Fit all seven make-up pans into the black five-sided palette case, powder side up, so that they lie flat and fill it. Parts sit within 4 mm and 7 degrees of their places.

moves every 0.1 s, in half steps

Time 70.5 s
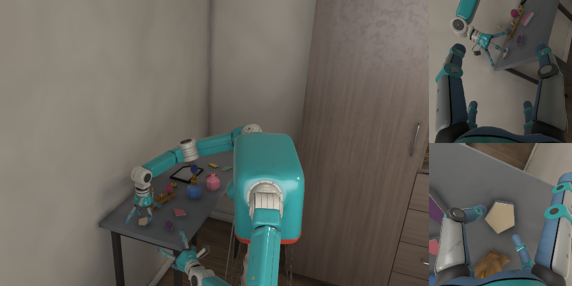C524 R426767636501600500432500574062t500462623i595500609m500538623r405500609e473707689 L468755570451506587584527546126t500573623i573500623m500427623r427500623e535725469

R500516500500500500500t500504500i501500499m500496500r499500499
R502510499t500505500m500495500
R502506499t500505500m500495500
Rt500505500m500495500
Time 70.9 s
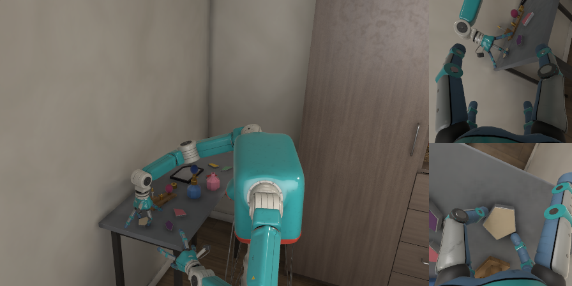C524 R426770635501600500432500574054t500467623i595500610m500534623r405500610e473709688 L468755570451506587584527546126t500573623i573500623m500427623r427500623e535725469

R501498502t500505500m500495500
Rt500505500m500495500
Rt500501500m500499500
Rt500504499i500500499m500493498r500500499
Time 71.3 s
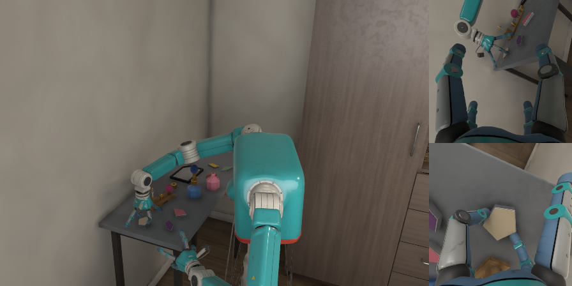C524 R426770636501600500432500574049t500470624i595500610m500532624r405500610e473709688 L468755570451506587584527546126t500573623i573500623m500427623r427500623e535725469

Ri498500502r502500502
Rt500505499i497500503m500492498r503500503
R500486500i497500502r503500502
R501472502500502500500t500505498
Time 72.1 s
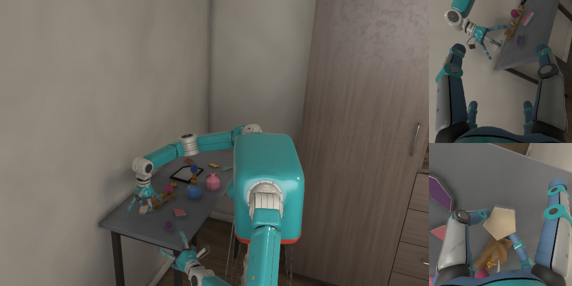C524 R427756643501600500441500581047t500470623i587500616m500531623r413500616e473703696 L468755570451506587584527546126t500573623i573500623m500427623r427500623e535725469

R514422567500528500500e513468566
R515424572500530500500e516466566
R518436582500532500500
R519452591500532500500
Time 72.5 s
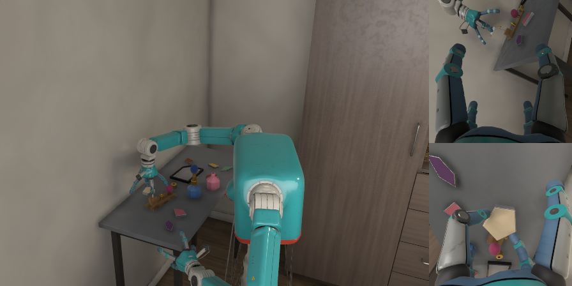C524 R430741660500600500461500592047t500470623i585500617m500531623r415500617e477696711 L468755570451506587584527546126t500573623i573500623m500427623r427500623e535725469

R524474600500534500500
R528494605500536500500
R532508607500534500500
R535516604502532499500
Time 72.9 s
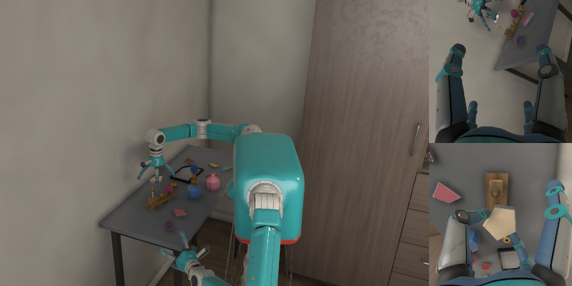C524 R436740680500600500483500599047t500470623i585500617m500531623r415500617e488695728 L468755570451506587585527546126t500573623i573500623m500427623r427500623e535725469

R538520602502530499500
R539522601500526500500e571490564
R542522601500524500500e576486560
R545522599500522500500e576484553
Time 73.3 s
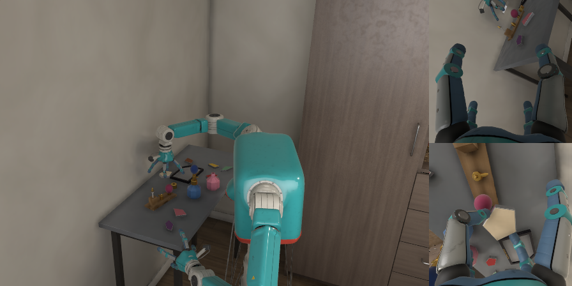C524 R446746705500600500506500600047t500470623i585500617m500531623r415500617e504694742 L468755570451506587584527546126t500573623i573500623m500427623r427500623e535725469

R549524596500520500500
R553524595500518500500
R556524593500516500500
R558524592500516500500
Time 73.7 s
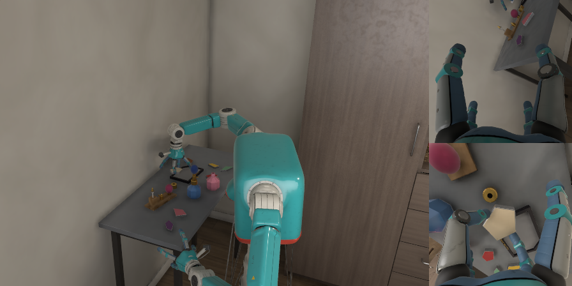C524 R456751723500600500518500598047t500470623i585500617m500531623r415500617e521689751 L468755570451506587584527546126t500573623i573500623m500427623r427500623e535725469

R559524591500512500500
R561522589500510500500
R563522588500508500500
R563522585500506500500
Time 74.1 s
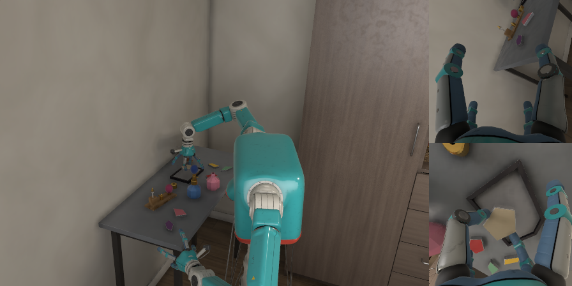C524 R471757745500600500527500596047t500470623i585500617m500531623r415500617e536680755 L468755570451506587584527546126t500573623i573500623m500427623r427500623e535725469

R555520571
R544516557
R530512540
R519508525
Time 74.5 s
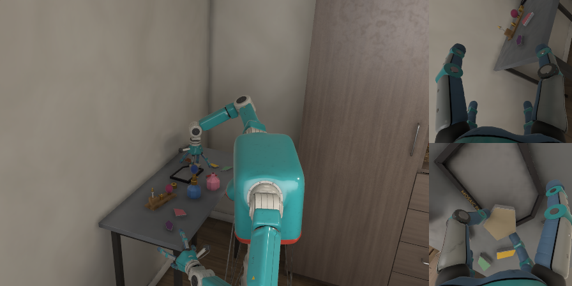C524 R479761756500600500528500596047t500470623i585500617m500531623r415500617e543674755 L468755570451506587584527546126t500573623i573500623m500427623r427500623e535725469

R509502511
R504498505
hold
R502498499
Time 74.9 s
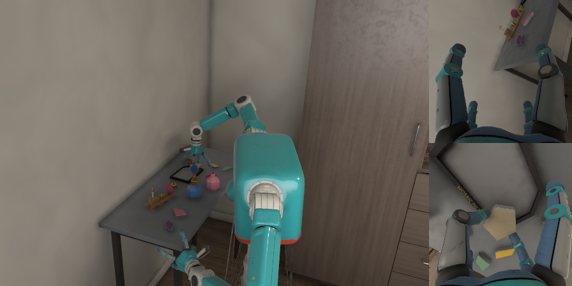C524 R480761757500600500528500596047t500470623i585500617m500531623r415500617e543674755 L468755570451506587584527546126t500573623i573500623m500427623r427500623e535725469

hold
R497504500
R494512499
R492516499502500499500
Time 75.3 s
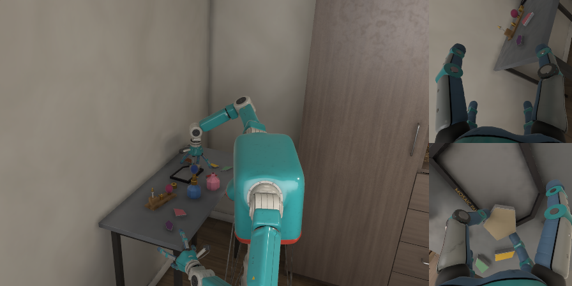C524 R479763757500600500528500596047t500470623i585500617m500531623r415500617e542675755 L468755570451506587584527546126t500573623i573500623m500427623r427500623e535725469

R492514499
R496508501
R500502500
R502502499
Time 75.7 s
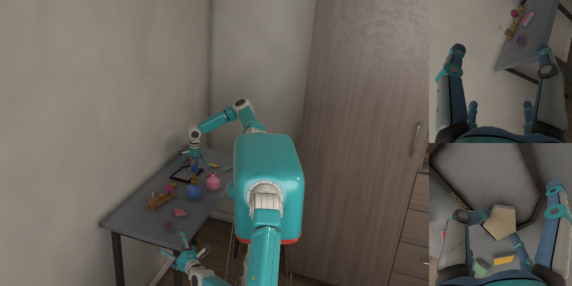C524 R478765757501600501528499596047t500470623i585500617m500531623r415500617e541678755 L468755570451506587584527546126t500573623i573500623m500427623r427500623e535725469

R502506499
R506504501
R508500504t500503499m500494498
Rt500501500m500498500
